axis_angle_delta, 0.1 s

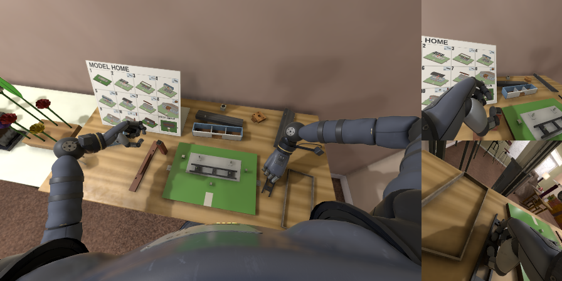R 310 -306 796, 0 0 -100, -79 61 0, 6, tips 17 32 107, 18 62 108, 6 44 74, -10 40 66, -22 39 60. L 471 202 953, -8 -75 -66, -95 25 -18, 7, tips 17 -31 107, 18 -63 108, 6 -43 74, -10 -40 66, -21 -39 60. Base. Camera 117 -8 1478, 51 -6 -86, -12 -99 0

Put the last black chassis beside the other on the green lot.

right position: 0.0 0.0 0.0; gripper: 0.1; thumb: 0.0 0.3 0.0; index: 0.0 -0.5 0.0; middle: 0.0 0.0 -0.1; ring: 0.0 0.0 -0.1; little: 0.0 0.0 0.0
left position: 0.0 0.0 0.0; rotation: 0.87 -0.26 -0.43 0.2; thumb: 0.0 0.1 0.0; index: 0.0 0.0 0.0; middle: 0.0 0.0 0.0; ring: 0.0 0.0 0.0; little: 0.0 0.0 0.0
